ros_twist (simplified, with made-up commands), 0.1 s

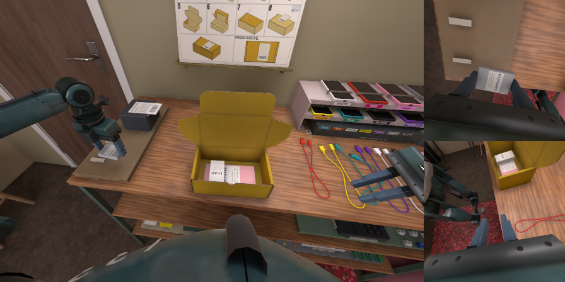R 352 -307 159, 0 65 -76, 100 1 1, 28. L 430 390 106, 0 1 -100, -10 -100 -1, 72. Base. Head 8 45. Camera 110 11 519, 70 10 -71, 14 -99 0

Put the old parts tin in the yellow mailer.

right_twist: {linear: {x: 0.000, y: 0.000, z: 0.000}, angular: {x: 0.00, y: 0.00, z: 0.00}}
right_gripper: {position: 0.028}
left_twist: {linear: {x: -0.021, y: -0.149, z: 0.075}, angular: {x: 0.00, y: -0.03, z: 0.17}}
left_gripper: {position: 0.070}
cmd_vel: {linear: {x: 0.000, y: 0.000}, angular: {z: 0.00}}
head: {pan: 0.00, tilt: 0.00}
